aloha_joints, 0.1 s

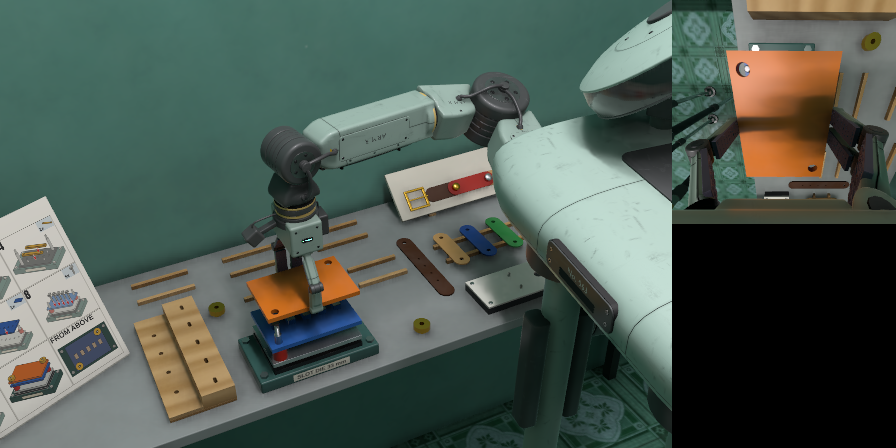R joints 6 109 -80 110 -69 93 9, 498 355 918, 1 0 -100, 99 13 1, 104. Torso joints 594. Base. Camera -557 571 1774, 80 -21 -57, -29 -96 -5
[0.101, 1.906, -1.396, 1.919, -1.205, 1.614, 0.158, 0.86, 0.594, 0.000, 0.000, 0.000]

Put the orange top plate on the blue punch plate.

[0.100, 1.893, -1.412, 1.937, -1.216, 1.597, 0.170, 0.75, 0.594, 0.000, 0.000, 0.000]
